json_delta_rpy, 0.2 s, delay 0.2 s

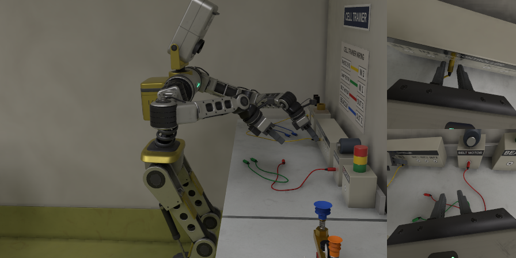R 438 -285 153, 68 25 -69, 34 -94 0, 28. L 615 45 55, 59 0 -81, 0 -100 0, 27. Base. Camera 353 -1710 600, -15 95 -27, 99 14 -5

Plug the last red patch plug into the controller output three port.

{"right": {"position": {"x": 1.7, "y": 5.3, "z": -3.9}, "rotation": {"roll": -0.3, "pitch": 0.4, "yaw": 3.0}}, "left": {"position": {"x": -4.7, "y": 0.5, "z": 14.4}}}
